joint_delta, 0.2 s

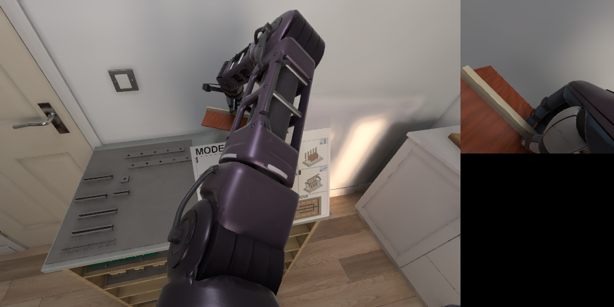R joints 35 121 -86 78 87 -36 74, 104 -744 217, 0 0 -100, -14 -99 0, 5, tips 14 31 105, 20 48 106, 5 48 106, -8 34 51, -18 34 46. Torso joints 751. Base. Head -85 44. Camera 55 -88 627, 7 -72 -69, -100 -9 0

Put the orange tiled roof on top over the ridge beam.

R497498506499497496503495t501506498i499496499m500497499r500499501l500500500 B475501455 E501500
